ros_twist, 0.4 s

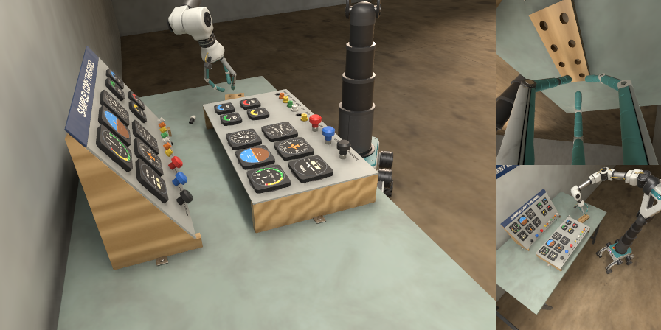R 428 -453 866, -39 11 -91, -36 -93 4, 33, tips 0 -23 199, 20 11 200, -20 11 199. Base. Camera 1737 123 1392, -79 -32 -53, -33 94 -8

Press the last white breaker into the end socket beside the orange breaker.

twist: {linear: {x: 0.050, y: -0.025, z: -0.007}, angular: {x: -0.03, y: -0.43, z: -0.37}}
gripper: {position: 0.033}
thumb: {thumb_x: 0.000, thumb_y: 0.000, thumb_z: 0.000}
index: {index_x: 0.000, index_y: 0.000, index_z: 0.000}
middle: {middle_x: 0.000, middle_y: 0.000, middle_z: 0.000}
cmd_vel: {linear: {x: 0.000, y: 0.000}, angular: {z: 0.000}}
